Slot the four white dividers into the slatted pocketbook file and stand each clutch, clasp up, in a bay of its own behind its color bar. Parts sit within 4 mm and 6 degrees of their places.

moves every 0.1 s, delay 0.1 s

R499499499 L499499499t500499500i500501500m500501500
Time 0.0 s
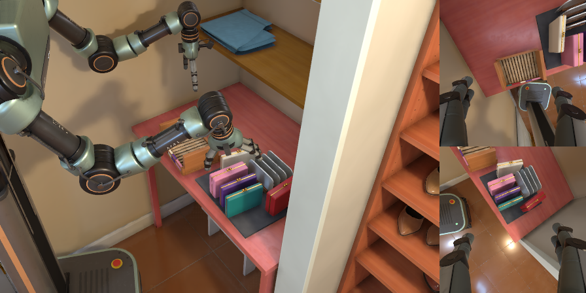C541 R510704474521594528597476510126t500425646i512574647m488574647e427682442 L475711592500600500521500402126t500575645i512426647m488426647e402678573

R496499497 L498502498500502500500t500491500i500509500m500509500
R491500494499500499500 L496507497501504499500t500488500i500512500m500512500
R481501487498500498500 L492516495502508498500t500489500i500511500m500511500
R470502480497501496500 L489525492503512498500t500492500i500511500m500511500
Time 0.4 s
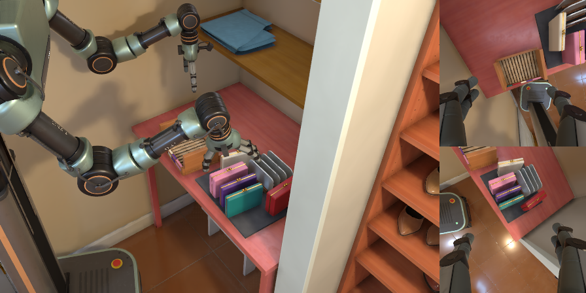C541 R508704472522594527596475510126t500425646i512574647m488574647e425683442 L475713591501600501517501401112t500565646i512436647m488436647e401679572

R462503473495501496500 L488526492503513498500t500493500i500511500m500511500
R457505469495501496500 L490520493503510498500t500494500i500511500m500511500
R457505468495500495500 L494512496502506498500t500494500i500511500m500511500
R456505469495500495500 L497508497501504499500t500494500i500511500m500511500
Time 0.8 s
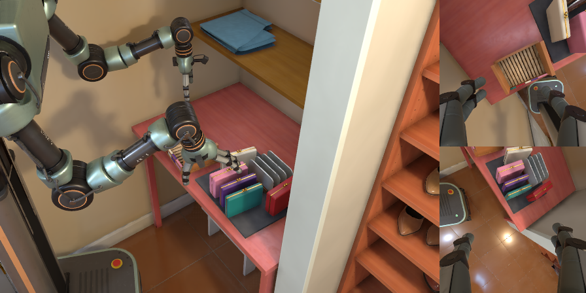C541 R493706460528594521595469510126t500425646i512574647m488574647e411689435 L471723588504600504501504400091t500557646i512449647m488449647e394683568

R458505470494500496500 Lt500493500i500511500m500511500
R457505469494501496500 L499501499t500492500i500511500m500511500
R458505469495501495500 Lt500491500i500512500m500512500
R460504471495500495500 Lt500491500i500512500m500512500
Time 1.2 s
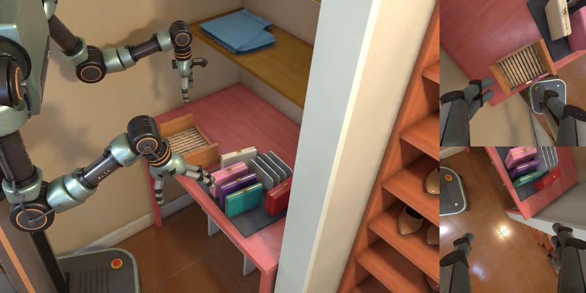C541 R476708447535593514592463512126t500425646i512574647m488574647e391692422 L471724588504600505499505400070t500548646i512462647m488462647e393684567

R468503478496500497500 Lt500491500i500512500m500512500
R478502485498500498500 Lt500490500i500513500m500513500
R487502491499500499500 Lt500489500i500513500m500513500
R493501495 Lt500488500i500513500m500513500
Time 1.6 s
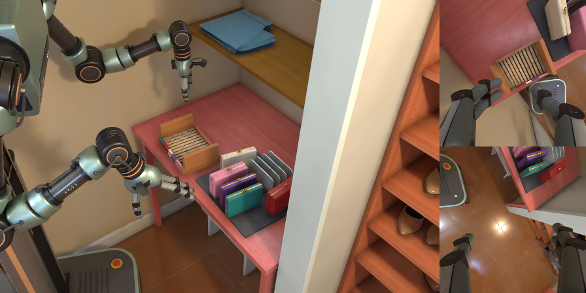C541 R465710438540591510590459514126t500425646i512574647m488574647e375687403 L470724588504600505499505400044t500537646i512476647m488476647e393684567

R496500498499500500500 Lt500487499i500506499m500506499
Lt500487499i500505499m500505499
Lt500487500
Lt500497499i500504499m500504499
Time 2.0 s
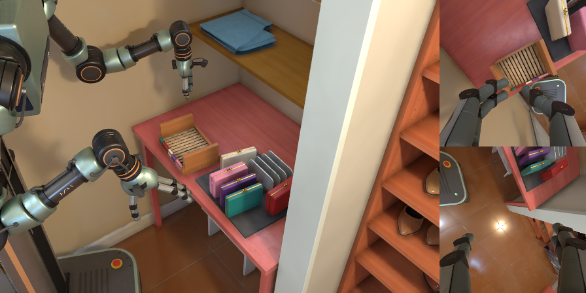C541 R463710437540591509590459514126t500425646i512574647m488574647e373685400 L471724588504600505499505400019t500522645i512486646m488486646e393684567

L499499500t500490496i500511497m500511497
Lt500498499i500501500m500501500
R499499499 Lt500490497i500504498m500504498
L499498500t500501502i500495502m500495502
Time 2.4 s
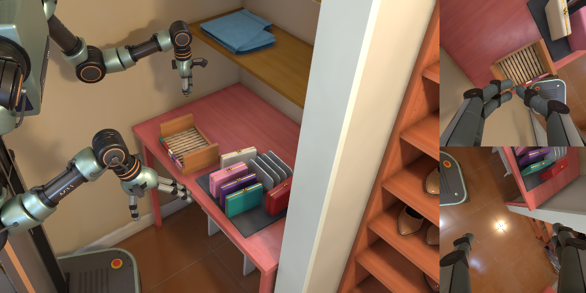C541 R463710437540591509590460514126t500425646i512574647m488574647e373685400 L471724588504600505499505400006t500514644i512491645m488491645e393684567

Lt500499500i500501500m500501500
Lt500495498i500505498m500505498
Lt500501501i500497501m500497501
hold
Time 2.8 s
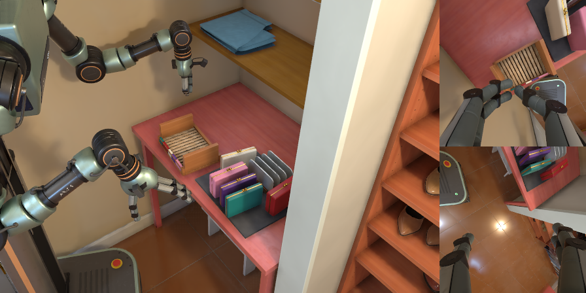C541 R463710437540591509590460514126t500425646i512574647m488574647e373685399 L471724588504600505499505400000t500510643i512493644m488493644e393684567

R499498500 L499498500
R499493500e500494499 L499494500e500494500
R499485500e500486499 L499485500t500501501e500486500
R499478499e501479499 L499477500e500479500
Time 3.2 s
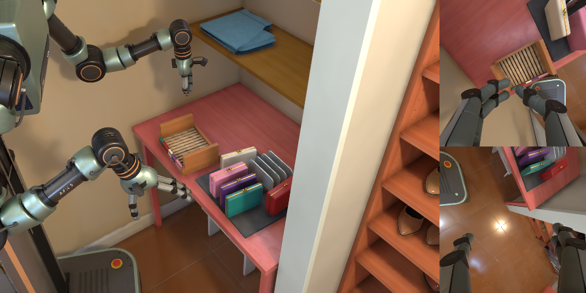C541 R463708437540591509590460515126t500425646i512574647m488574647e374684399 L471722588504600505499505400009t500513645i512487646m488487646e393683567

R498473499e502477498 L498473500e501477501
R499471500e503477498 L498472500e501477501
R499475500e502479500 L499476500e501478500
R500480500e499479502 L500480500e500478499
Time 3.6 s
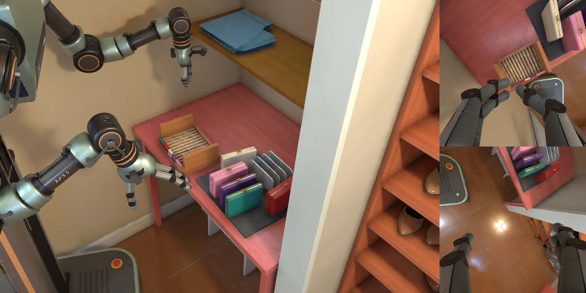C541 R463697437540591509590459514126t500425646i512574647m488574647e374675398 L470712588504600505499505400010t500514646i512487647m488487647e393674568

R499488500e496482504 L499488499e499482499
hold
hold
L499499500
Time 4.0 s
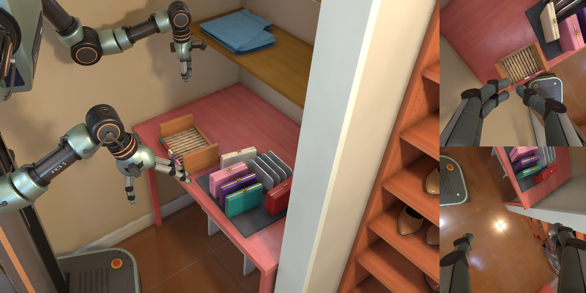C541 R463693437540591509590460514126t500425646i512574647m488574647e373668399 L470708588504600505499505400010t500514646i512487647m488487647e393667567

hold
hold
B504498500
B514491498
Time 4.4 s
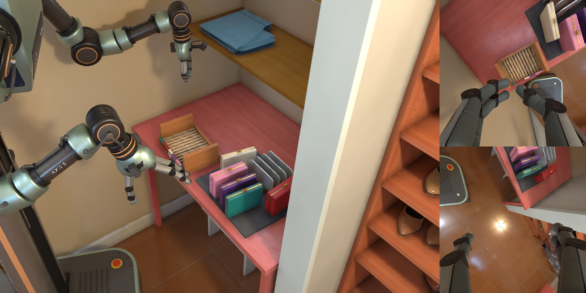C541 R463693437540591509590460514126t500425646i512574647m488574647e373668400 L471708588504600505499505400010t500514646i512487647m488487647e393668567

R500500499 B527482496
B539474495
B545470494
B544471494
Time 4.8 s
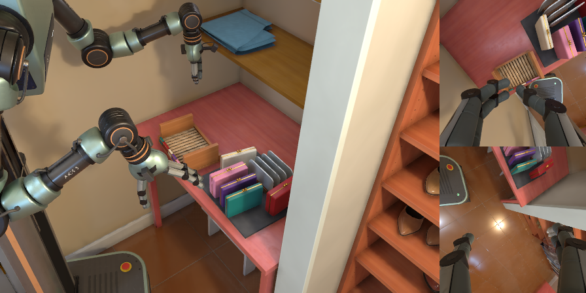C541 R475693431540591508590459514126t500425646i512574647m488574647e383668395 L484707582505600505498505400010t500514646i512487647m488487647e404668563

B537476495
B523486497
hold
B500500500
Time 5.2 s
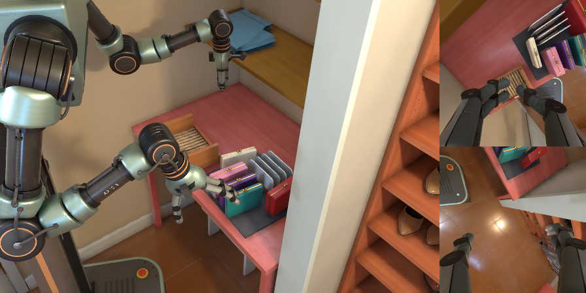C541 R493694422539592508591460512126t500425646i512574647m488574647e399668388 L504708573503600505496505400010t500514646i512487647m488487647e422668556

hold
B501499500
B503498499
B506496499
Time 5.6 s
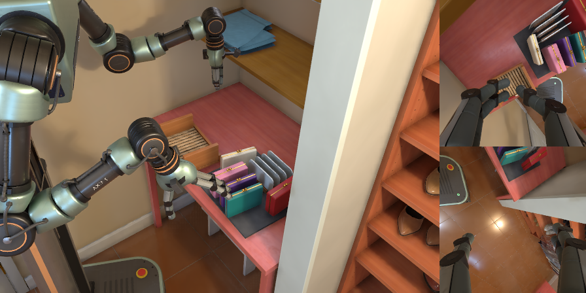C541 R489693424540591508590459513126t500425646i512574647m488574647e399668388 L499707575505600505497505400010t500514646i512487647m488487647e422668556

B506496499
B507495499
B506496499
B507495499
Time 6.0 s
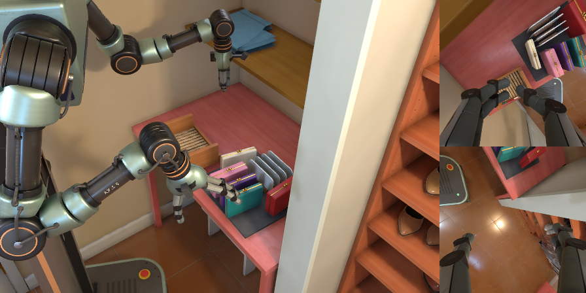C541 R493694422540591508591460512126t500425646i512574647m488574647e402668387 L505708572504600505496505400010t500514646i512487647m488487647e425668554

B507496499
B508495499
B509495499
B509494499
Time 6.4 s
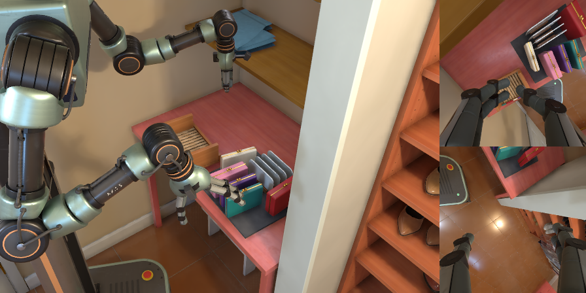C541 R496693420540591507591460512126t500425646i512574647m488574647e405668386 L508708571504600505496505400010t500514646i512487647m488487647e429668553

B509494499
B509494499
B510494499
B510494499
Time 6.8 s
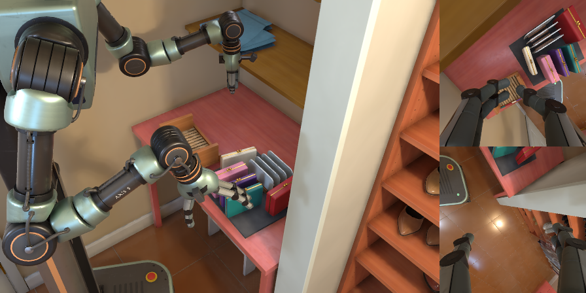C541 R500693418540591507591460512126t500425646i512574647m488574647e409668384 L512708569504600505496505400010t500514646i512487647m488487647e433668551

B509494499
B509494498
B509494498
B509494499
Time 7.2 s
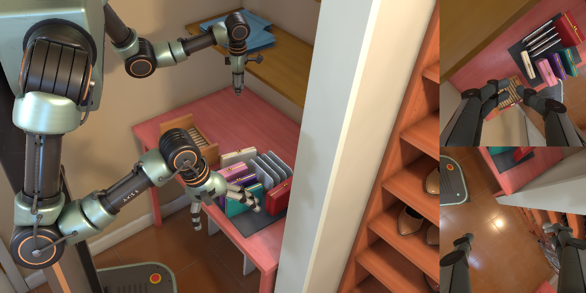C541 R505693416540591507591460511126t500425646i512574647m488574647e413668382 L517708567504600505495505400010t500514646i512487647m488487647e438668549

B508495499
B507495499
B506495499
B506496499
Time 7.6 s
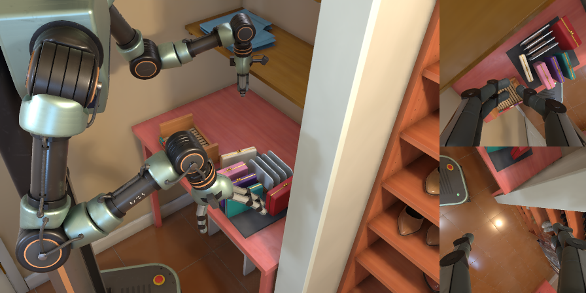C541 R508693414540591507591460511126t500425646i512574647m488574647e416668380 L521708565504600505495505400010t500514646i512487647m488487647e442668548

B506497499
B505497500
B504497500
B503498500
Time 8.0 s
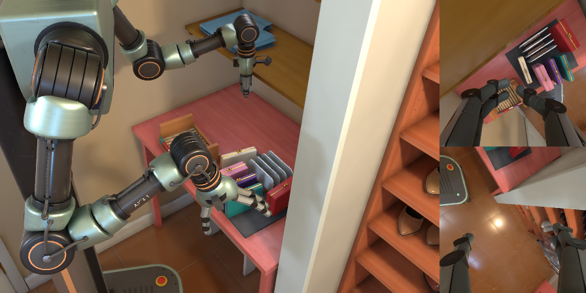C541 R510693413540591507591460511126t500425646i512574647m488574647e418668379 L524708563504600505495505400010t500514646i512487647m488487647e445668546

hold
hold
B500500499
B501499499
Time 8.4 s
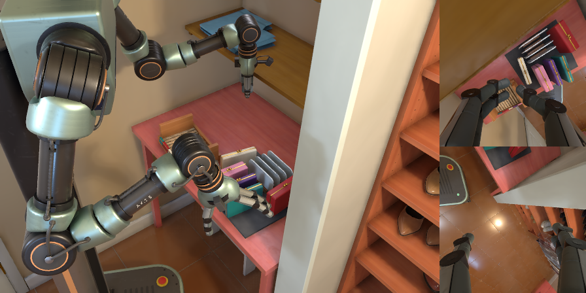C541 R511693413540591507591460511126t500425646i512574647m488574647e419668379 L524708563504600505495505400010t500514646i512487647m488487647e446668546

hold
B503498500
B504498500
B504497500
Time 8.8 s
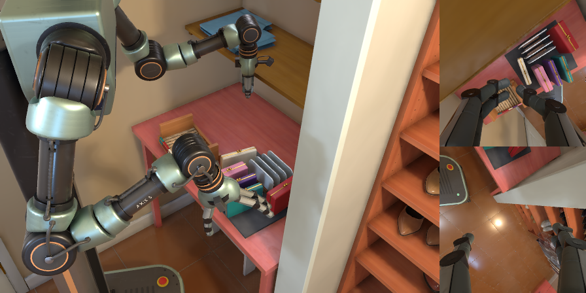C541 R511693412540591507591459511126t500425646i512574647m488574647e420668379 L525708563504600505495505400010t500514646i512487647m488487647e446668546

B504497500
B504497499
B504498499
B504498499
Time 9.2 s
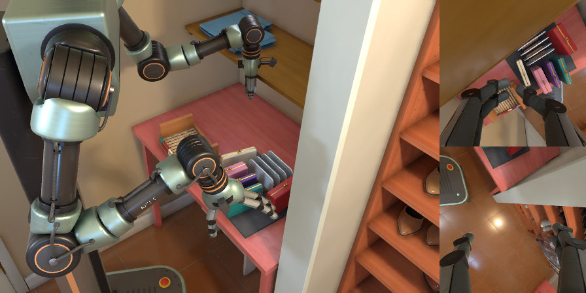C541 R513693411540591507591460510126t500425646i512574647m488574647e422668378 L527708561504600505494505400010t500514646i512487647m488487647e448668545

B504498500
B503498500
B502498500
B502498500
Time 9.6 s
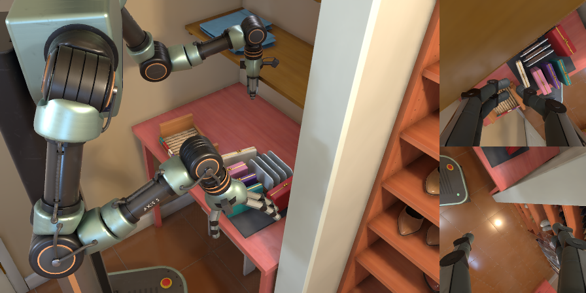C541 R515693411540591507591460510126t500425646i512574647m488574647e423668377 L529708561504600505494505400010t500514646i512487647m488487647e450668544

hold
hold
hold
hold
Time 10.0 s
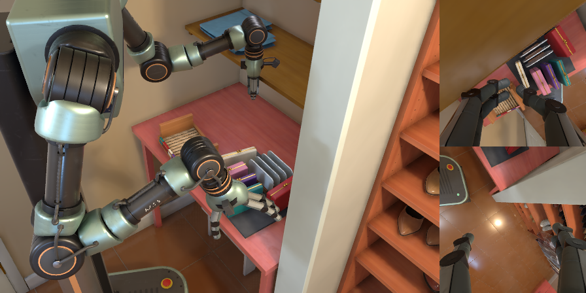C541 R515693410540591507591460510126t500425646i512574647m488574647e424668377 L529708560504600505495505400010t500514646i512487647m488487647e451668544

hold
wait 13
Li500499501
L497500498
L494501493500501500500
